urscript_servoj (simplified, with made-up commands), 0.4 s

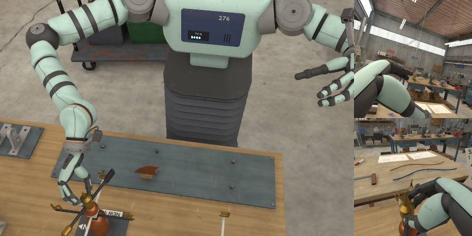R joints 64 70 -65 100 51 -52 136, 627 -260 215, 44 55 -71, 78 -63 -1, 15, tips 9 27 103, 27 54 106, 7 56 105. L joints 54 77 -10 115 87 -43 93, 506 195 565, 34 -89 -29, -88 -20 -42, 81, tips 13 10 103, 18 -89 104, 3 -89 105. Torso joints 284. Base. Camera 943 23 997, -61 -9 -79, -15 99 0
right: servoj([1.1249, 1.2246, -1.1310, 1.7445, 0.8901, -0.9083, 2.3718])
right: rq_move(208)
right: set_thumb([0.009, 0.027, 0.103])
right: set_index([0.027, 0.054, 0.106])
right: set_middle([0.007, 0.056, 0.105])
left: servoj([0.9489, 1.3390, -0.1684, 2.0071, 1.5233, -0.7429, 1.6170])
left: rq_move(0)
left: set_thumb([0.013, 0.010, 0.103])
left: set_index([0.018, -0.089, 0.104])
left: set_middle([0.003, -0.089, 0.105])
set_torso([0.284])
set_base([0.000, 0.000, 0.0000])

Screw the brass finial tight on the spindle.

right: servoj([1.1118, 1.1985, -1.1086, 1.7650, 0.8492, -1.0225, 2.4988])
right: rq_move(251)
right: set_thumb([0.023, 0.053, 0.092])
right: set_index([0.017, 0.034, 0.098])
right: set_middle([0.004, 0.039, 0.098])
left: servoj([0.9472, 1.3387, -0.1680, 2.0059, 1.5245, -0.7417, 1.6143])
set_base([0.000, 0.000, -0.0002])
